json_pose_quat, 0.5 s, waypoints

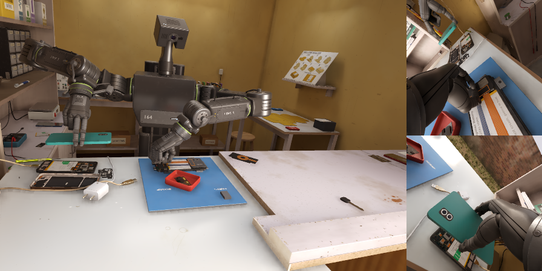R 517 -239 103, 2 -8 -100, 99 14 1, 72, tips 12 -2 105, 19 82 105, 5 82 106, -9 36 47, -19 35 43. L 496 -8 14, 0 -1 -100, -21 98 -1, 0, tips 14 -32 89, 16 -45 90, 5 -37 62, -8 -33 55, -18 -32 50. Base. Camera 1260 -37 375, -93 19 -31, 16 98 12
{"right": {"position": [0.517, -0.239, 0.103], "rotation": [0.034, 0.654, 0.755, -0.022], "gripper": 0.072, "thumb": [0.012, -0.002, 0.105], "index": [0.019, 0.082, 0.105], "middle": [0.005, 0.082, 0.106], "ring": [-0.009, 0.036, 0.047], "little": [-0.019, 0.035, 0.043]}, "left": {"position": [0.496, -0.008, 0.014], "rotation": [0.002, -0.107, 0.994, -0.005], "gripper": 0.000, "thumb": [0.014, -0.032, 0.089], "index": [0.016, -0.045, 0.090], "middle": [0.005, -0.037, 0.062], "ring": [-0.008, -0.033, 0.055], "little": [-0.018, -0.032, 0.050]}, "base": [0.000, 0.000, 0.000]}

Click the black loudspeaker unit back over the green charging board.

{"right": {"position": [0.519, -0.239, 0.103], "rotation": [0.035, 0.654, 0.755, -0.023], "gripper": 0.057, "thumb": [0.013, 0.032, 0.103], "index": [0.018, 0.064, 0.106], "middle": [0.005, 0.065, 0.104], "ring": [-0.009, 0.036, 0.046], "little": [-0.018, 0.035, 0.043]}, "left": {"position": [0.495, 0.003, 0.022], "rotation": [0.000, -0.120, 0.993, -0.003], "gripper": 0.010, "thumb": [0.014, -0.020, 0.091], "index": [0.014, -0.059, 0.092], "little": [-0.018, -0.032, 0.049]}}
